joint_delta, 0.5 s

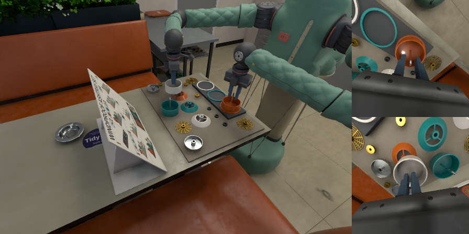R joints 83 46 -81 103 86 -95 86, 788 -214 868, 1 0 -100, 50 87 1, 7. L joints 79 36 -80 122 84 -98 100, 610 38 852, 0 0 -100, -25 97 0, 24. Torso joints 643. Base. Camera 1242 450 1351, -43 -60 -68, -82 57 1

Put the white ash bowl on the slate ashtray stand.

R494550511655521487606493 L548456522425547473474500 T499 B500500500
